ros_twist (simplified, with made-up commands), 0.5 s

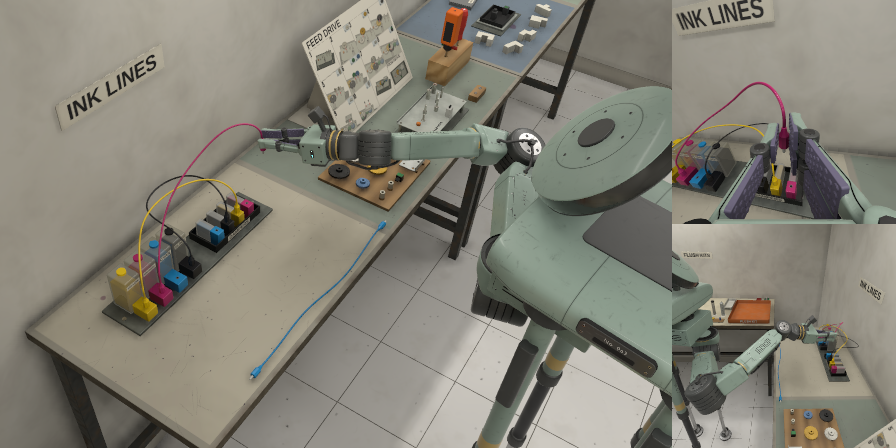R 805 93 255, 89 40 -22, 39 -92 -9, 11. Base. Camera -79 922 1192, 45 -56 -70, -74 -67 6

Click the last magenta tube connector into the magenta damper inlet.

twist: {linear: {x: 0.055, y: 0.025, z: -0.236}, angular: {x: -0.07, y: -0.17, z: 0.14}}
gripper: {position: 0.000}
cmd_vel: {linear: {x: 0.000, y: 0.000}, angular: {z: 0.000}}
